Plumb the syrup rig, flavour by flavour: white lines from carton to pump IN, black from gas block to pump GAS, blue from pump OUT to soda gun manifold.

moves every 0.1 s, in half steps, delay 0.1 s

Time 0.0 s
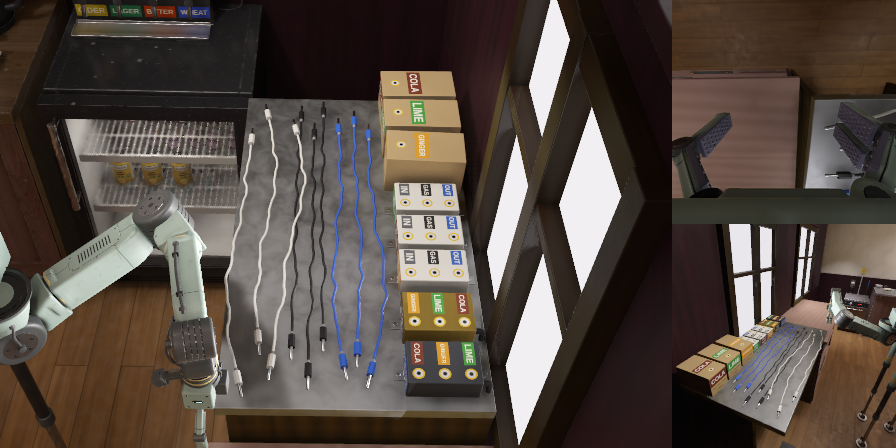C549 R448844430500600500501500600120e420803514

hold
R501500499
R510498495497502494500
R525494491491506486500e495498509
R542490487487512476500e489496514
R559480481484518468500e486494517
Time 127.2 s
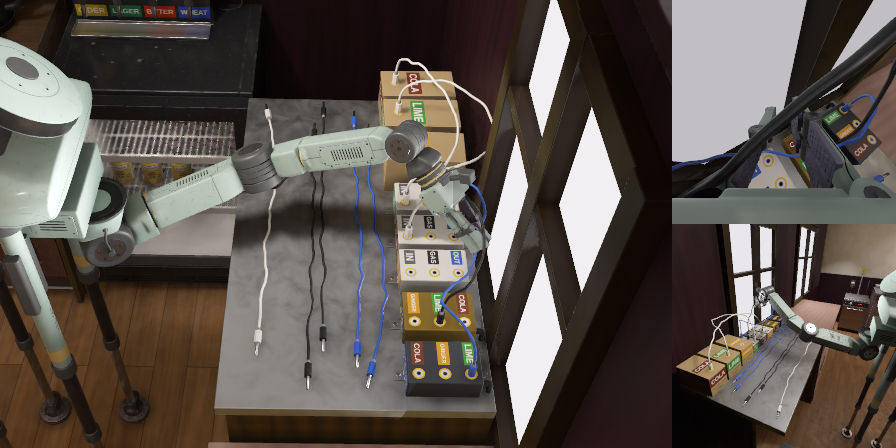C549 R578808513563560451445491417020e463814565

R500434503506512476500
R500436503506510476500
R500438503505510477500
R500448503504510482500
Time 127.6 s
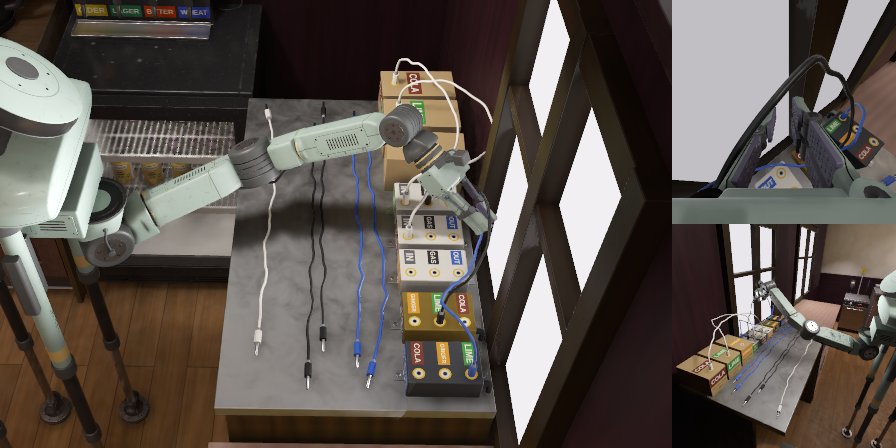C549 R578794513569550448437506422020e462810565

R501464501504508487500
R500478500503504491500
R500490500
hold
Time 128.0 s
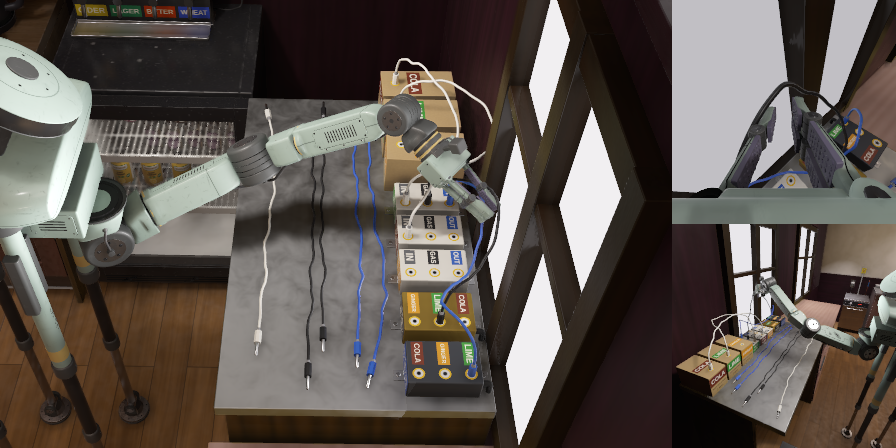C549 R578787514571546446434513426020e461808564

hold
hold
R491498497497498503500
R479494494496494507500
R459492488495490514500
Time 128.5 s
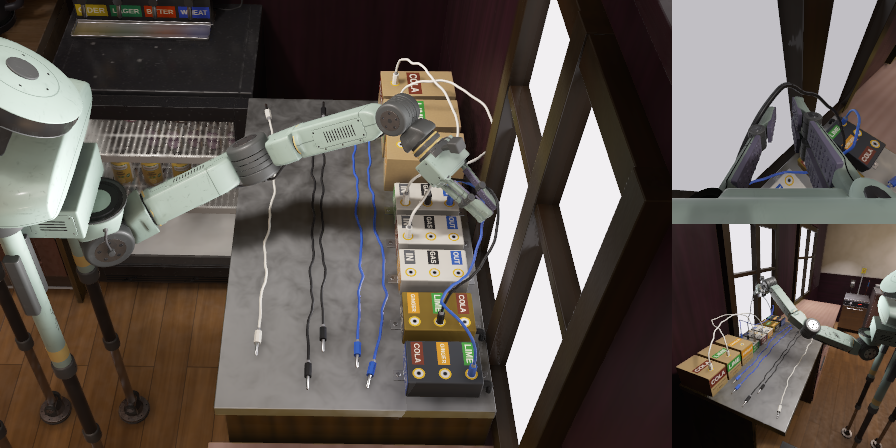C549 R577786513571546446435511425020e461808565

R443488485492486520500e485492527
R430488478488484524500
R424492475488482527506
R424500475488480530500
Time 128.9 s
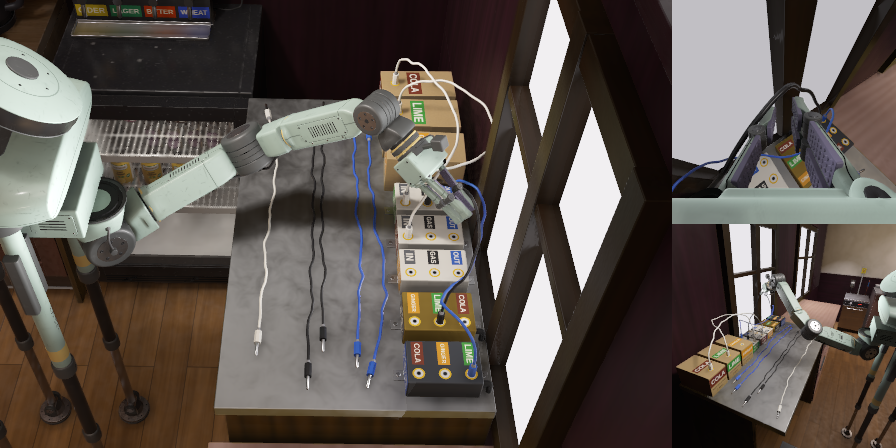C549 R564784509569553450443496418020e457806571

R423504474488478530500
R426510474487478529500
R428514474487478529500
R431518474487476529500
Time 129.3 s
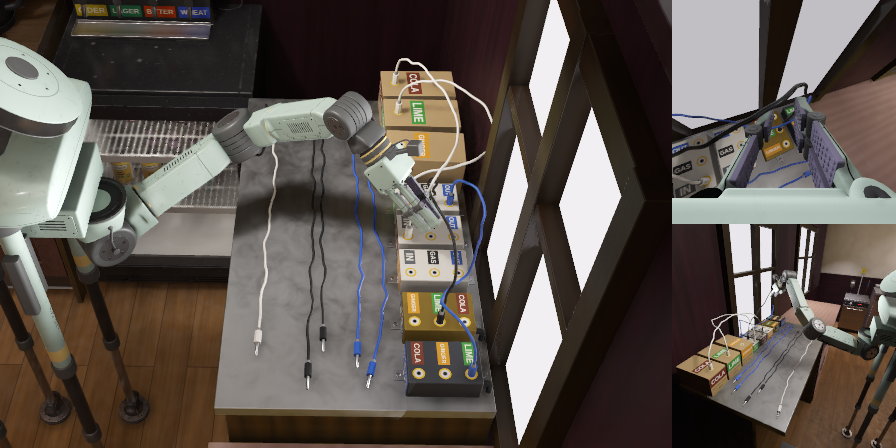C549 R548785504565562456461478411026e453801577

R436522472488476527500
R438526475488478527500
R443526476488478527500
R446528476488476527500
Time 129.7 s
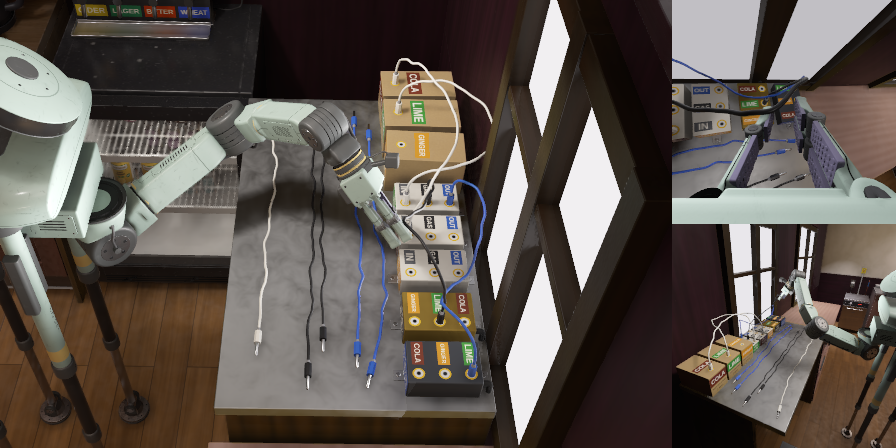C549 R534790498559571461483463408026e449798579

R448530476487476526500e501502499
R448534476487476526500e513518495
R451534476487476526500e515522492
R455534474487476526500e510510493
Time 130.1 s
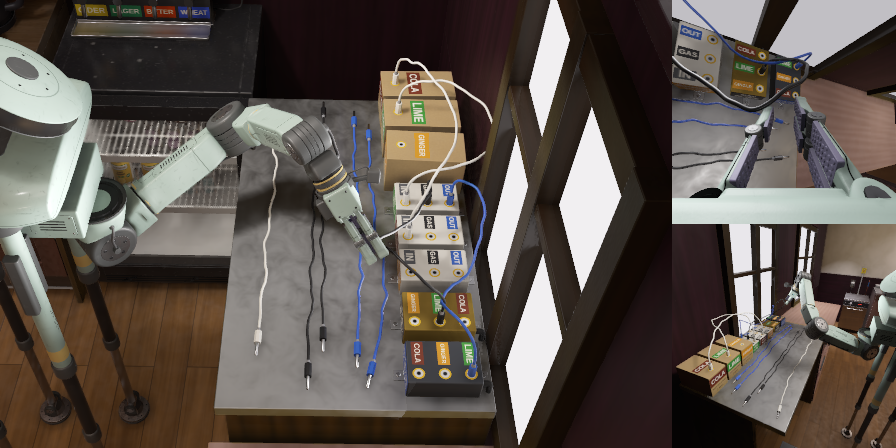C549 R522797493552578464508454412026e450799579

R455536477487476526500e506506497
R457536479487476526500
R461536480488476524500
R463538478488476524500
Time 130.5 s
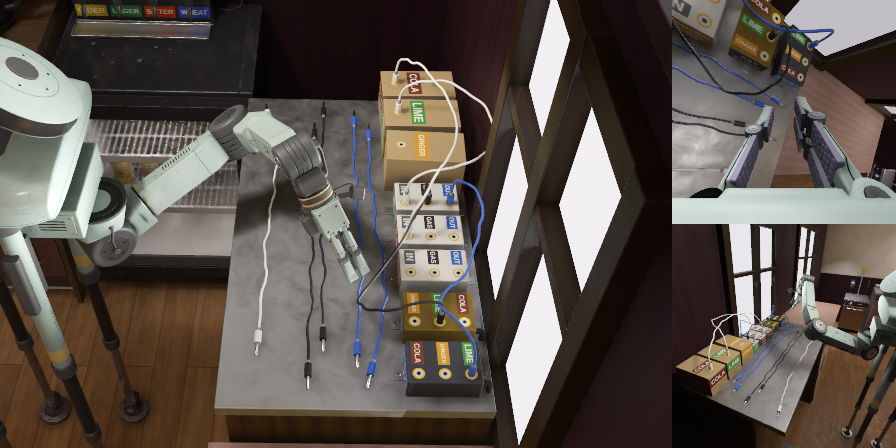C549 R513805488543583465533449421026e451801579

R464538477485476524500
R465538478485474524500
R467540480487474526500
R468540478487476526500
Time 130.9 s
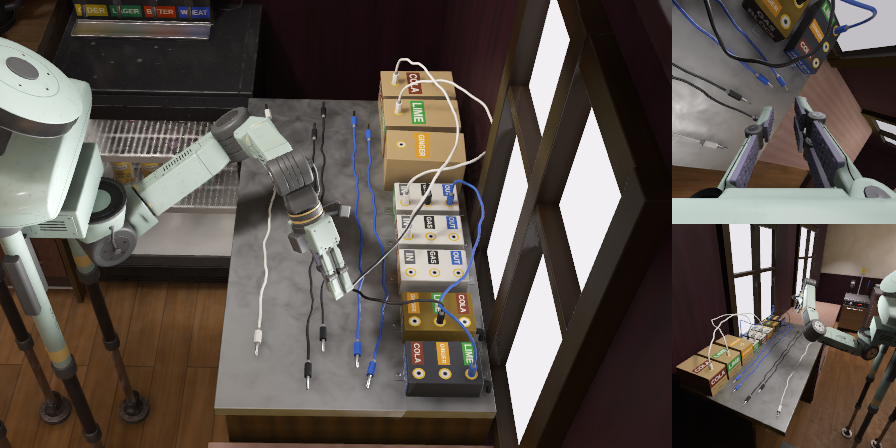C549 R505813483535586463556449434026e452803579

R471540478485476524500
R473542480485474524500
R475542479487474523500
R477542481485474522500
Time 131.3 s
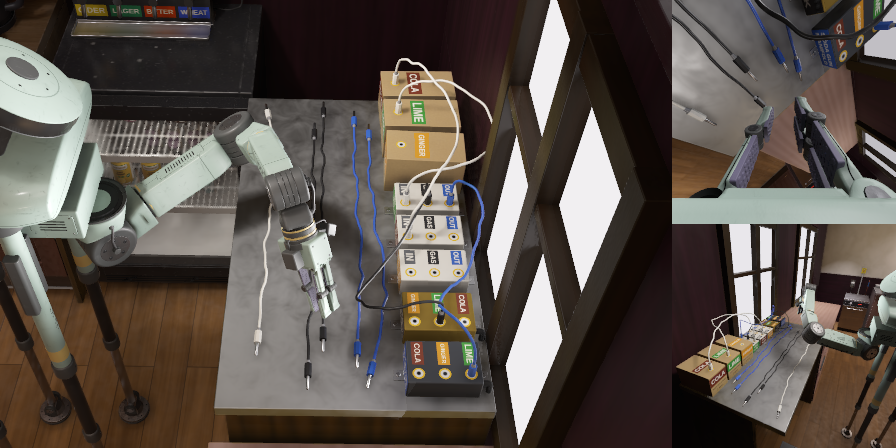C549 R499822479526588460576456453026e453806580

R480542481484474523500
R482542481484476523500e500518508
R485544481485476524500
R487544482485474524500
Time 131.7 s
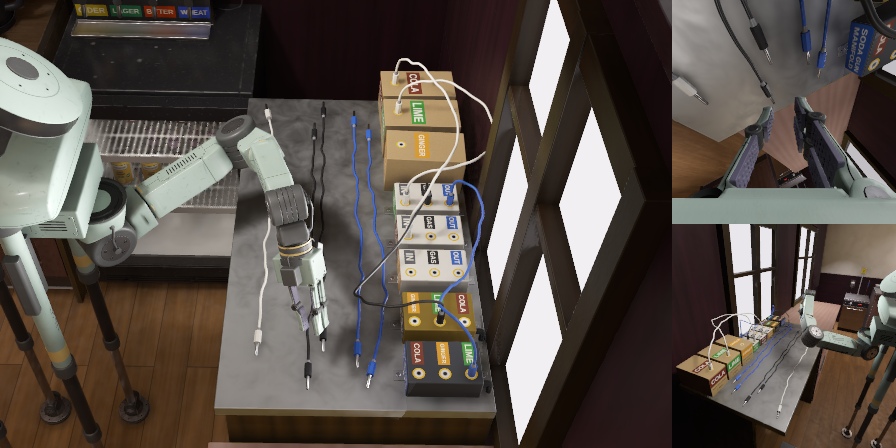C549 R495832474520587454590465473026e453810581

R490544482484474523500
R494542483484476520500
R497536486486480517500
R498526490490486513500
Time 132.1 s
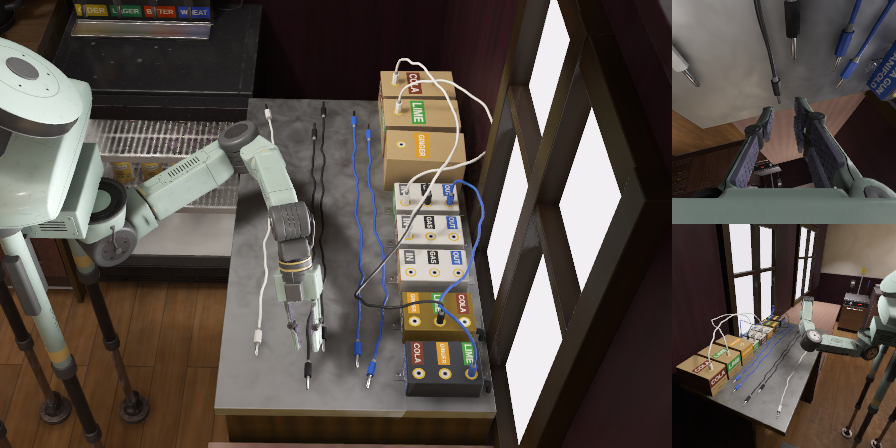C549 R493841470515584447598479494026e454816583

R500516494496492507500
R500506497
R499500499499500501500
hold
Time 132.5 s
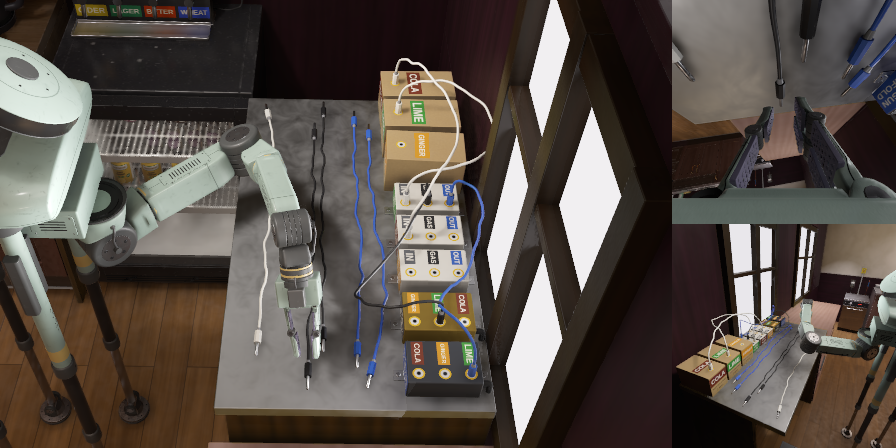C549 R493844469513583446599484500026e454819584

R500500500
R500502500
R501510499
R501518499500498500500
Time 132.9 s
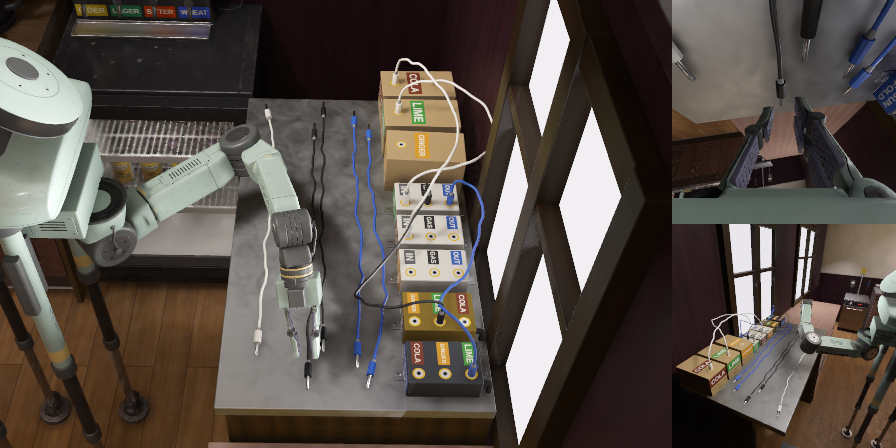C549 R493844469513583445599485500026e454819584

R501532499
R503542500501498499500
R503540500
R500532500
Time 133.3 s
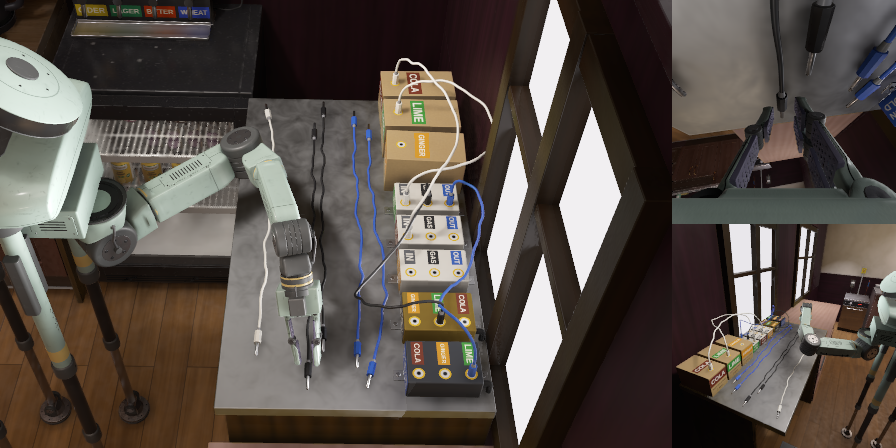C549 R493852469514583446599484502026e454821585

R500520500
R501510501
hold
hold
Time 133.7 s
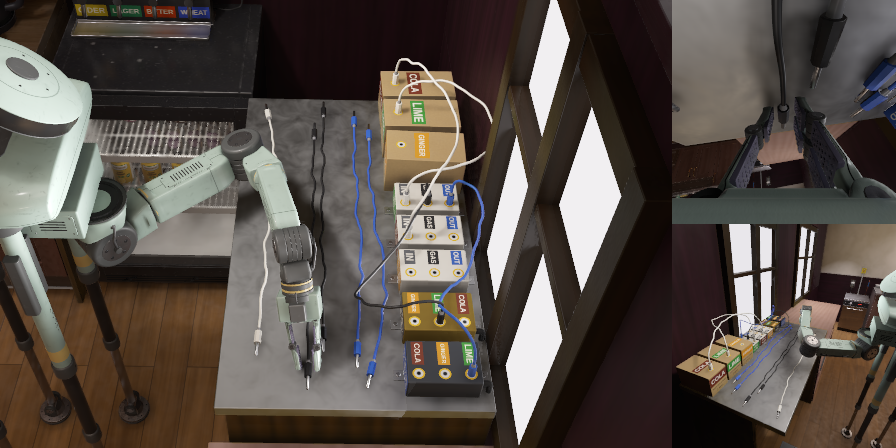C549 R493856469514583446599484502026e454824585

R500500500500500500474
hold
hold
hold
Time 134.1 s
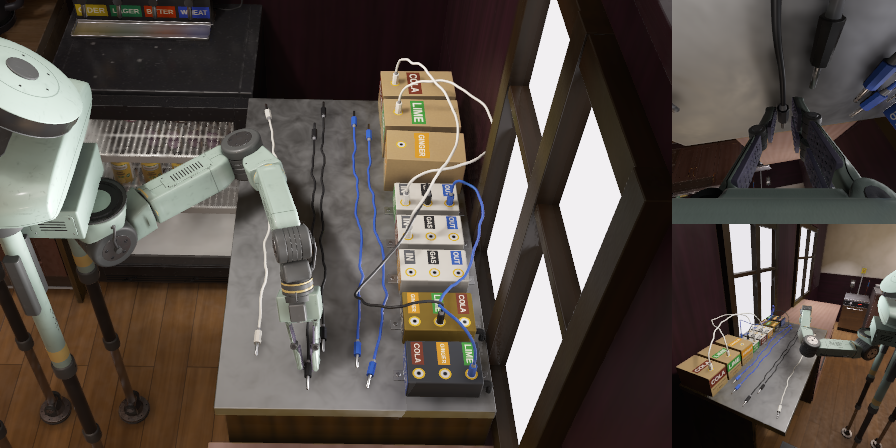C549 R493855469514583446599484502016e454824585

hold
hold
hold
hold
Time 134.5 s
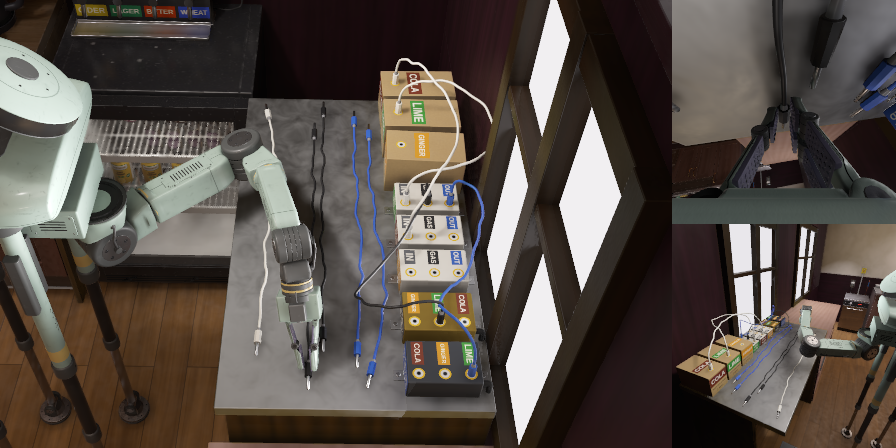C549 R493855469514583446599484502015e454824585

R500494500
R499486499501502499500
R499474499504508496500
R500464500507512493500
R503456500510518487500
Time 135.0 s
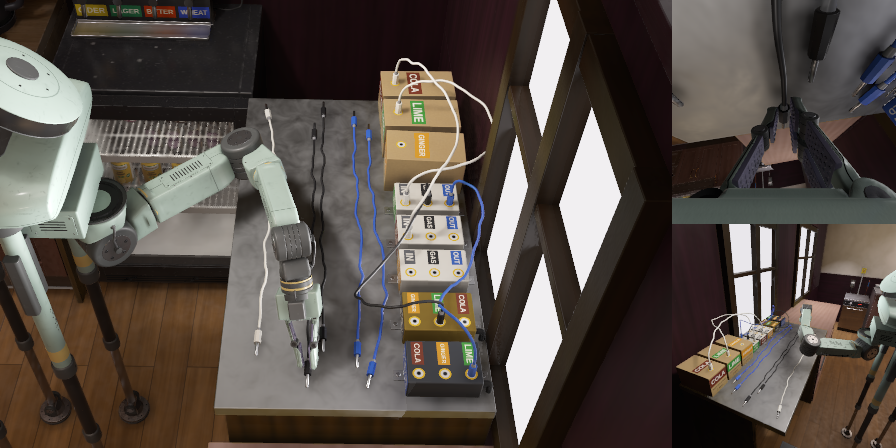C549 R493852469514583446598483499015e454822585

R504450498514522483500
R508450500518522481500e509464473
R513450498519522480500
R520452497519520480500
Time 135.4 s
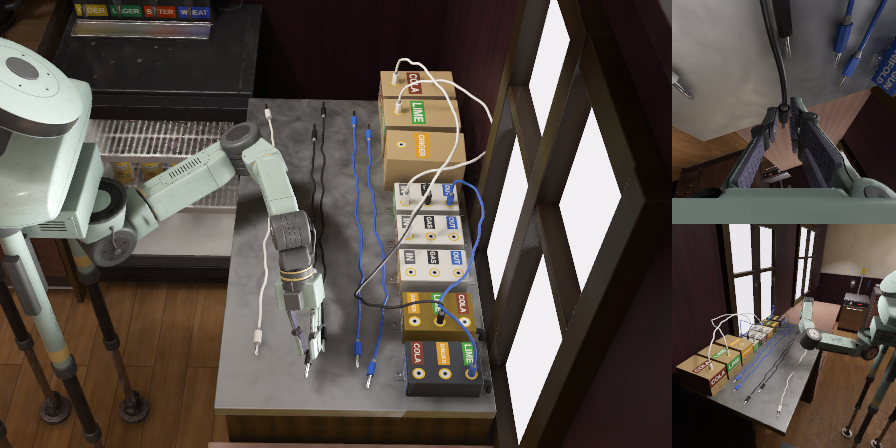C549 R494842469516587453594472482015e455814580

R523452497521518478500
R528454496522516477500
R534456496525514477500
R539460496526512478500e513474449
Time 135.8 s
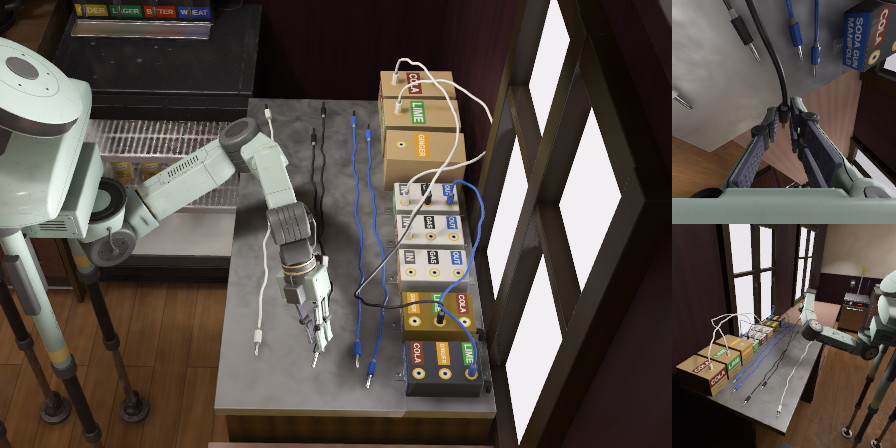C549 R499831468525590464585462464015e456804572

R544460494528510477500e524496440
R545468493529508478500e521496440
R548472490532506478500e510476437
R548480490532504478500
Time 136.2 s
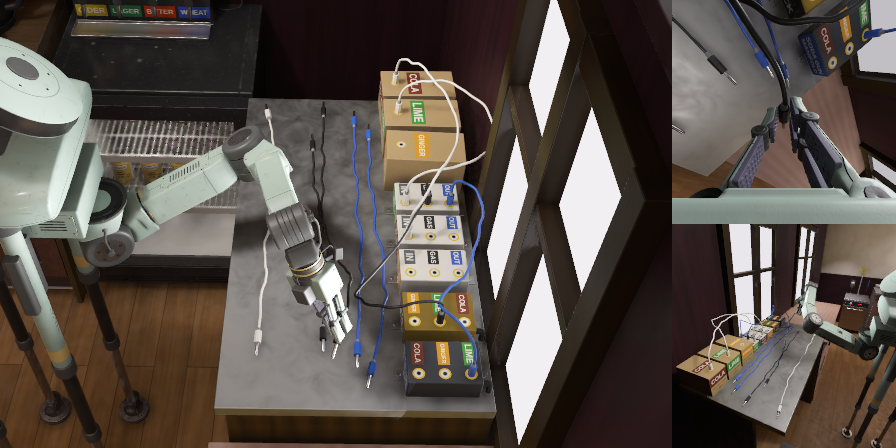C549 R508823467537591480575458448015e460800560

R549484489533502479500e504476435
R549490489532500481500e511494430
R548498484532500484500e508494430
R545504485534500485500
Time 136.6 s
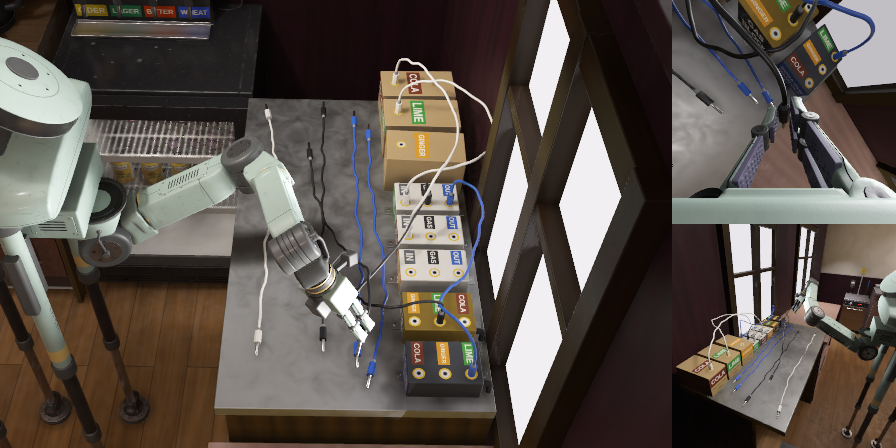C549 R519819465549587501568462437015e461795545

R541506483534498485500
R539510482534498485500
R536516479535498486500
R531522479535496489500
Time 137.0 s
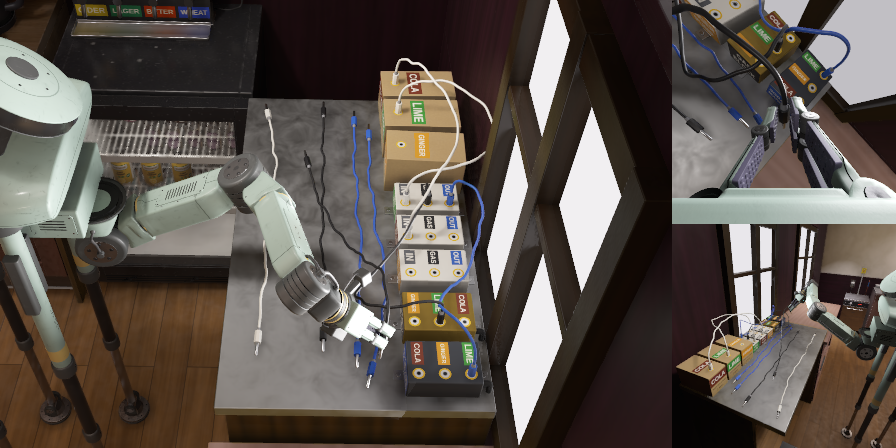C549 R528821461558578522565472429015e461793530

R526524481537496490500
R523526481535496492500
R524528484535496492500
R528524496531496493500
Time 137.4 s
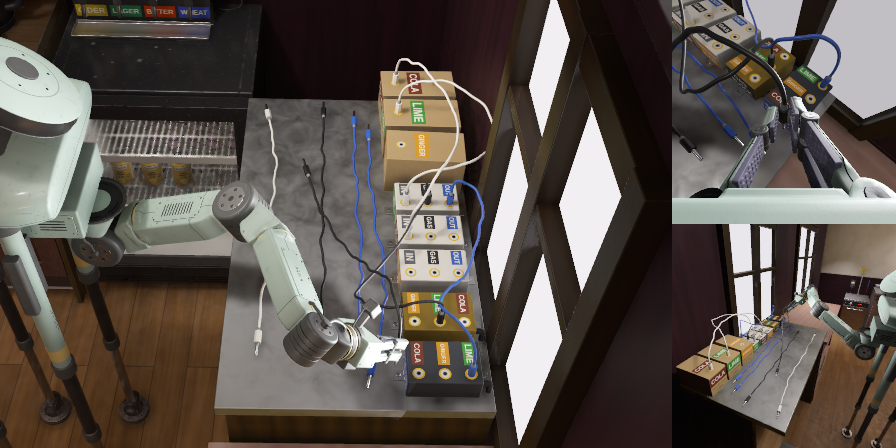C549 R534825457561566544566488426015e460796512

R536518515523496497500
R549514535513498498500
R562508551507500498500
R568506562
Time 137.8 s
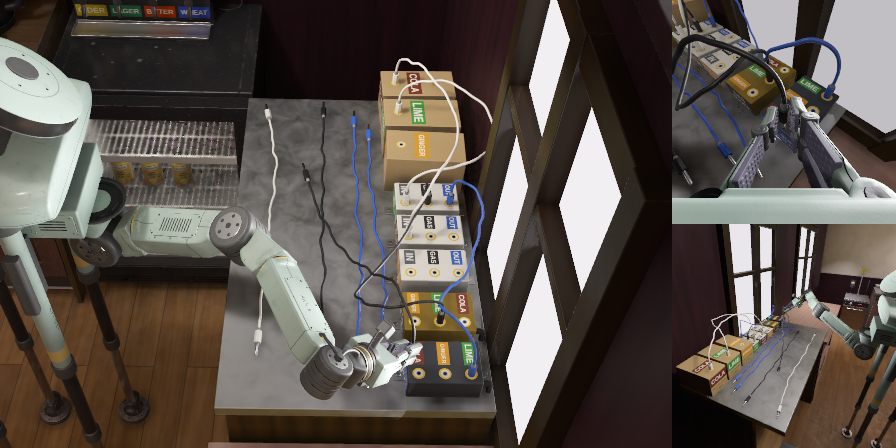C549 R542829460562555556568499427015e460802504

R571504564
R573502566
R570502566
R564504560
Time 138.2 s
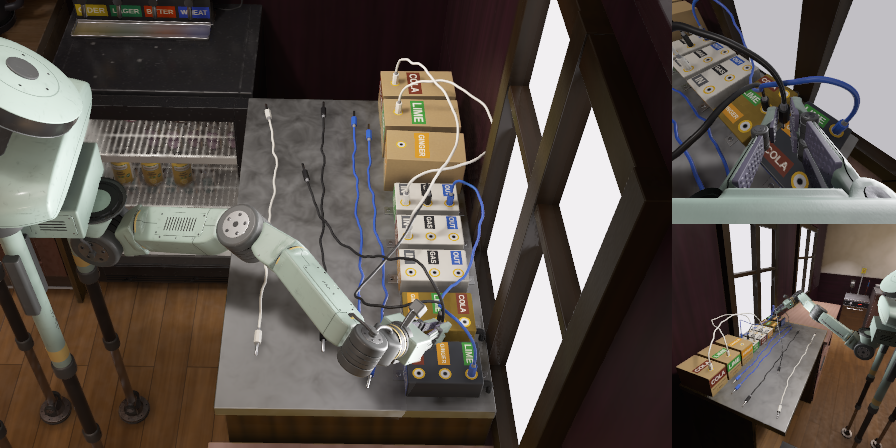C549 R557830474562554557568500427015e462804508

R557504554
R541502538
R526500525
R513500512
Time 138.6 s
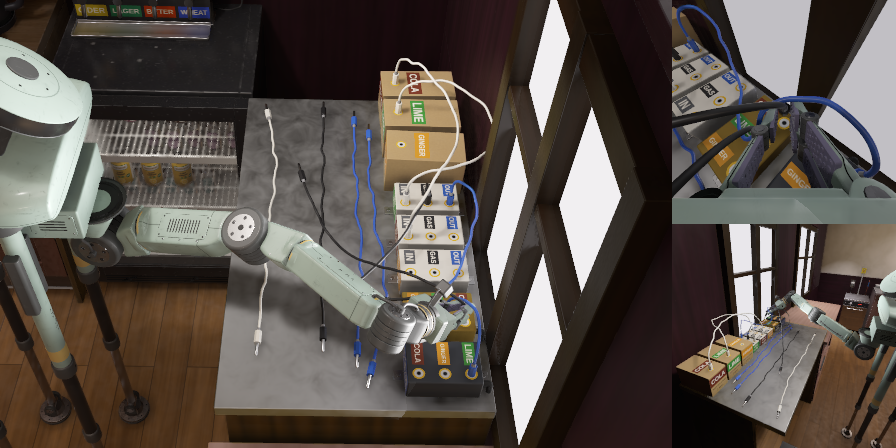C549 R570831485562554557568499427015e464808509

hold
hold
hold
hold
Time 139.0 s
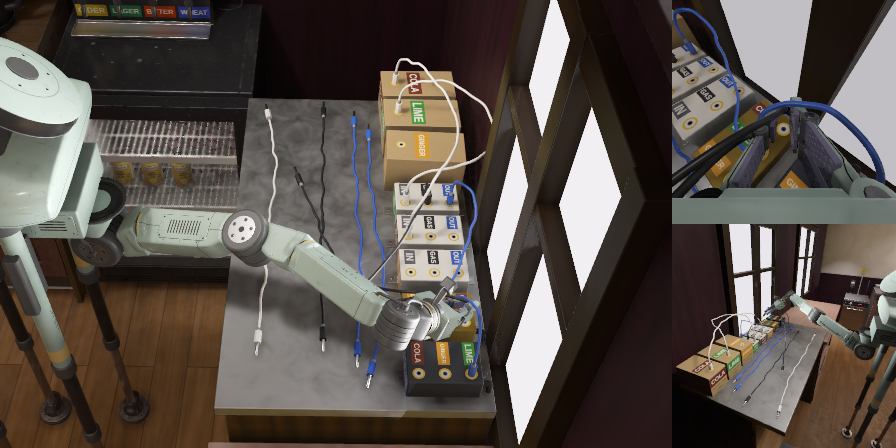C549 R571831486562554557568499427015e464809509

hold
hold
hold
hold
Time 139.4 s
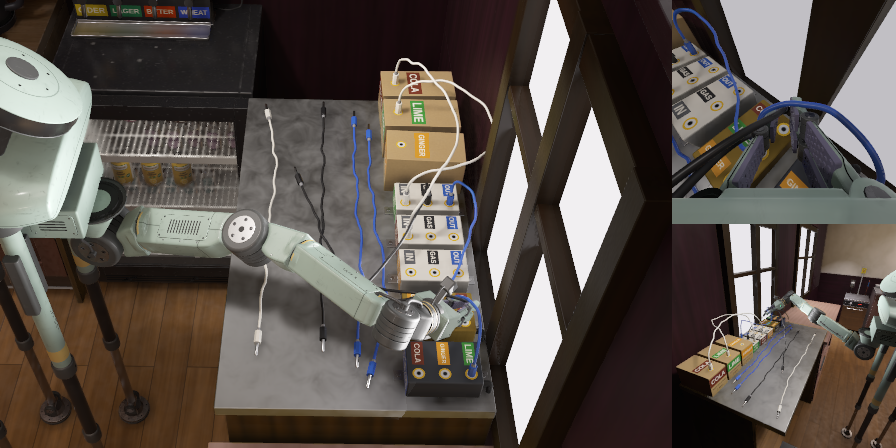C549 R571831486562554557568499427015e464809509

hold
R497498500497500503500
R497498497495500506500
R494498495490500510500
R493500493488500513500
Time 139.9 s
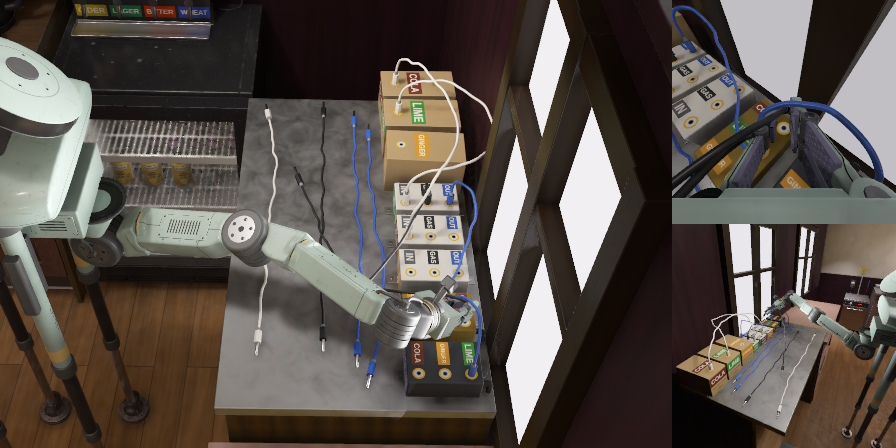C549 R571831486561556556568499427015e464808508

R490498493488500513500
R490500493488500513500
R491498492488500513500
R491498492488500513500
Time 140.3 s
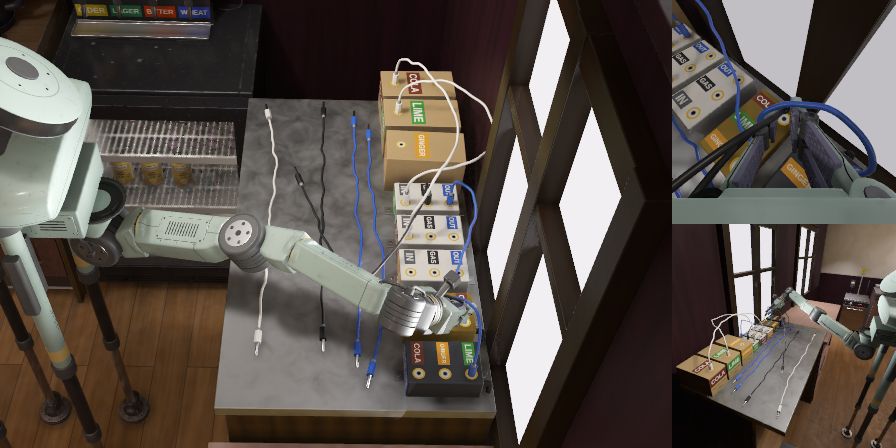C549 R569831484555566550568499427015e463808505

R491500495490500510500e480510448
R494502497e486508459
Re492504482
hold
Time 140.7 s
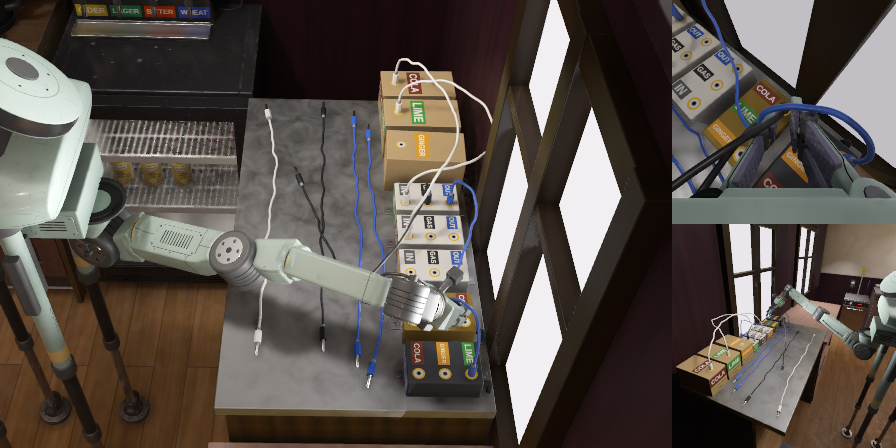C549 R567831483550574545568499427015e459810495

hold
R499500501499500501500
hold
hold
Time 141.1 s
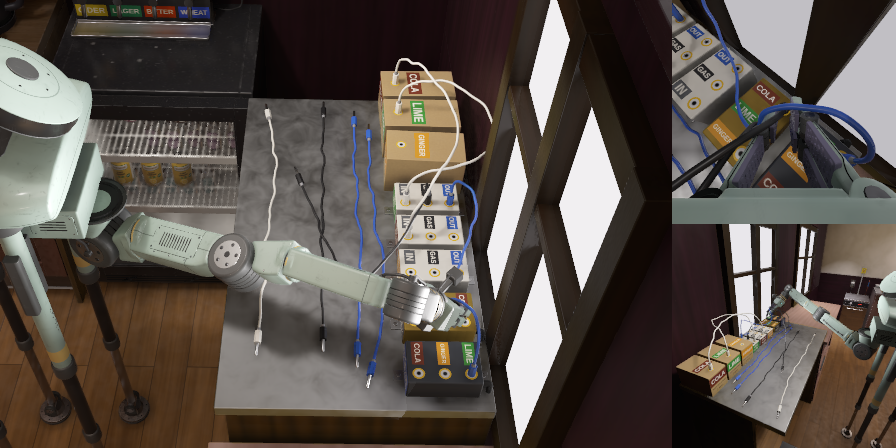C549 R567831483550574545568499427015e459810494

R499502499e503496511
R497506497e511492524
R499508499e508492524
R500508500500500500500e506494517
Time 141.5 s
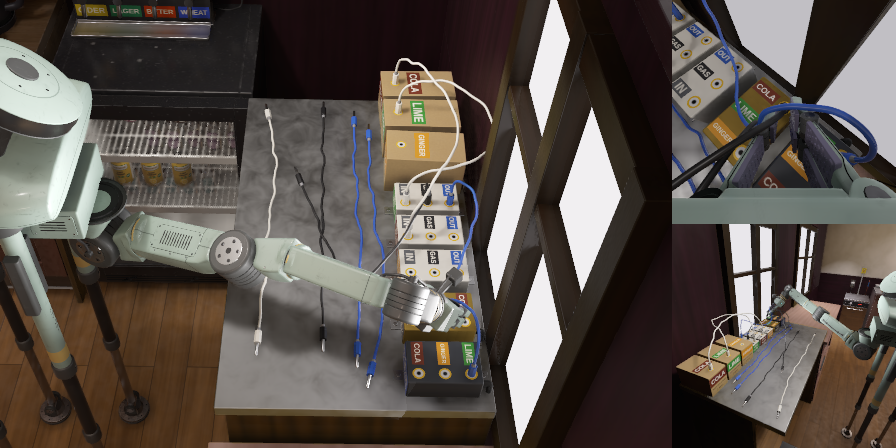C549 R567831483550574545568499427015e460810497

R503510500
R503510503501500499500
R506506505505500494500
R509500511508500491500
